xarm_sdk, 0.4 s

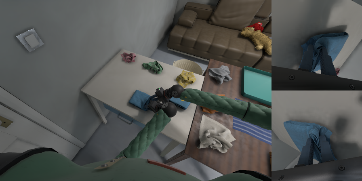R 633 -71 793, 12 69 -71, -35 -64 -68, 16. L 554 -38 794, 41 56 -72, 23 70 68, 16. Base. Head 6 53. Camera 133 2 1562, 59 6 -80, 10 -100 0
right.set_servo_cartesian([632.5, -71.0, 793.1, -136.3, 9.4, -19.7])
right.set_gripper_position(120)
left.set_servo_cartesian([554.3, -37.6, 793.5, 136.5, 9.0, 153.1])
left.set_gripper_position(126)
base.move(0.0, 0.0, 0.0)
head.move(5.6, 53.2)

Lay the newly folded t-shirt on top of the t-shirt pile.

right.set_servo_cartesian([625.9, -86.3, 793.5, -136.2, 9.3, -19.7])
left.set_servo_cartesian([546.7, -53.1, 793.6, 136.5, 9.0, 153.1])
